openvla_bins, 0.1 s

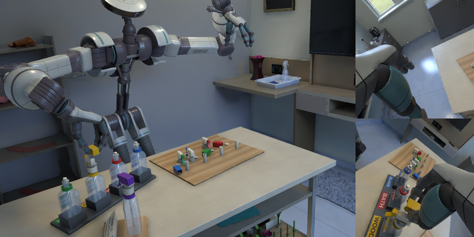R -298 100 1138, 10 94 32, 76 -28 59, 17, tips 21 40 152, 34 77 154, 8 78 154. L 316 -399 1731, 9 95 31, -68 -17 72, 119, tips 22 14 152, 30 -130 154, 6 -130 154. Base. Camera 656, -9 -95 -31

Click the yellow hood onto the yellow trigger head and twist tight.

127 129 128 128 128 128 5 128 128 128 128 128 128 128 128 128 128 128 128 128 128 128 255 128 128 128 128 128 128 128 128 128 128 128 128
